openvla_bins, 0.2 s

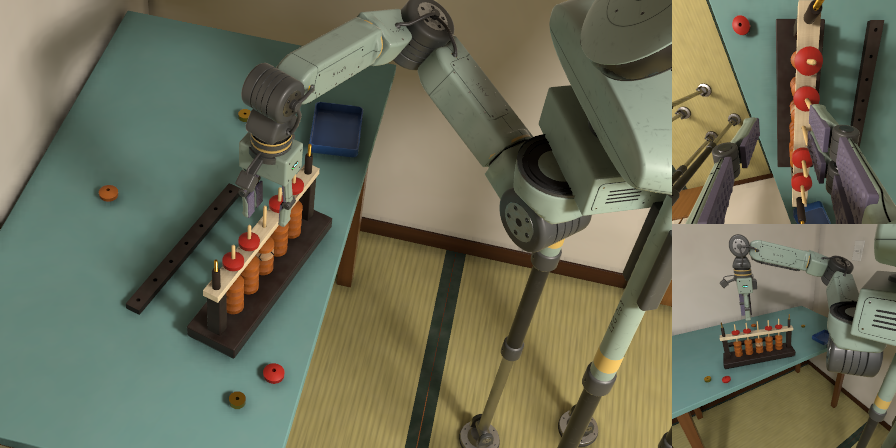R -108 -25 1742, -7 66 75, -88 -40 27, 46. Base. Camera 2300, 7 -65 -75

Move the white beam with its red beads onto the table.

124 109 148 128 128 128 97 128 128 128
